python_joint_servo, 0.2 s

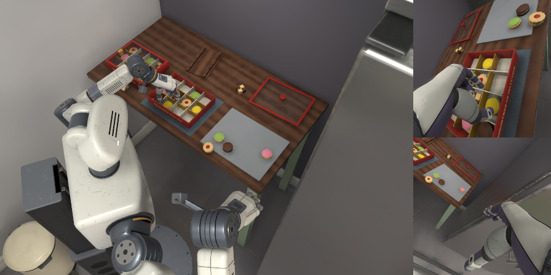R joints 113 75 -56 132 -64 93 -148, 320 -230 401, 0 0 -100, 82 57 0, 96, tips 15 -12 123, 21 106 124, 4 106 125, -13 107 122, -28 104 102. L joints -39 41 53 126 73 -77 -20, 318 470 71, 0 0 -100, -97 25 0, 29, tips 15 -16 124, 15 -77 126, 7 -44 66, -10 -41 59, -21 -41 53. Torso joints 706. Base. Camera 166 -507 1238, 17 52 -83, 94 -33 -1
right.servo_j([1.972, 1.309, -0.974, 2.306, -1.110, 1.619, -2.579])
right.gripper.move(0.096)
right.move_thumb(0.015, -0.012, 0.123)
right.move_index(0.021, 0.106, 0.124)
right.move_middle(0.004, 0.106, 0.125)
right.move_ring(-0.013, 0.107, 0.122)
right.move_little(-0.028, 0.104, 0.102)
left.servo_j([-0.680, 0.712, 0.926, 2.203, 1.273, -1.343, -0.345])
left.gripper.move(0.029)
left.move_thumb(0.015, -0.016, 0.124)
left.move_index(0.015, -0.077, 0.126)
left.move_middle(0.007, -0.044, 0.066)
left.move_ring(-0.010, -0.041, 0.059)
left.move_little(-0.021, -0.041, 0.053)
torso.move(0.706)
base.move(0.000, 0.000, 0.000)

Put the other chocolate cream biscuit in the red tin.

right.servo_j([1.971, 1.309, -0.974, 2.305, -1.111, 1.619, -2.580])
left.servo_j([-0.620, 0.789, 0.815, 2.259, 1.247, -1.336, -0.249])
left.gripper.move(0.031)
left.move_thumb(0.015, -0.015, 0.124)
left.move_index(0.015, -0.079, 0.125)
left.move_middle(0.007, -0.044, 0.072)
left.move_ring(-0.010, -0.039, 0.062)
left.move_little(-0.021, -0.041, 0.055)
